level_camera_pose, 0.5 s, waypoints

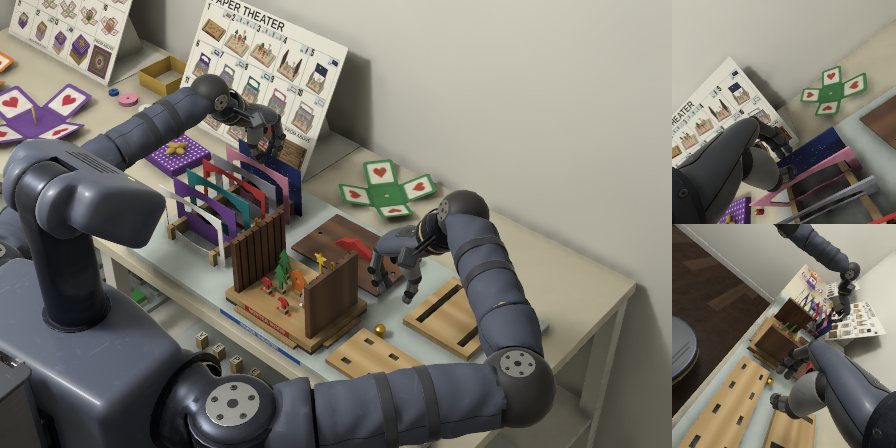R 88 1072 1175, 0 100 0, -74 0 67, 28, tips 15 25 125, 24 68 126, 6 68 125, -10 40 66, -22 39 59. L -145 1133 1640, 5 100 6, -66 7 -75, 16, tips 15 -31 124, 23 -63 125, 6 -62 125, -10 -40 66, -21 -39 59. Base. Camera 2066, 0 62 78, 100 1 0
R522768544500600500426500567028t500500500i500500500m500500500r500500500l500500500 L464783660505600506434507425016t500500500i500500500m500500500r500500500l500500500 B500500500

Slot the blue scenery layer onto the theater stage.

Rt500501500 L464783660505600506434508425002t500492500i500506500m500508500r499500500
